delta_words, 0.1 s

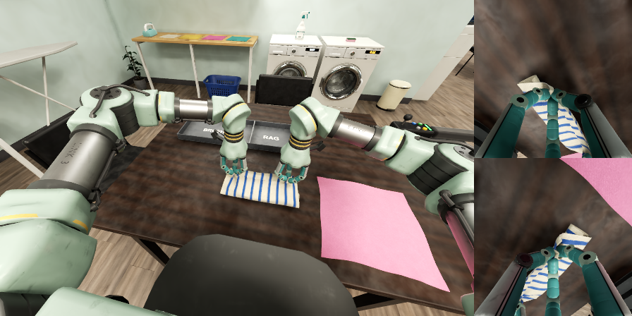R 178 463 380, 0 100 0, -19 0 -98, 3, tips 0 -4 147, 9 8 147, -11 6 142. L -11 473 423, -1 100 -1, 20 1 98, 1, tips 0 5 146, 7 -8 147, -8 -5 141. Base. Camera 537, 0 70 72, 100 0 0

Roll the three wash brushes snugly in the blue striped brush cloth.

R right 4 down 13 away 18 tipaway 0 close 2t500514492i483488489m505497498 L right 1 down 4 away 5 tipaway 0 open 1t500487493i483514488m502502499 B500500500
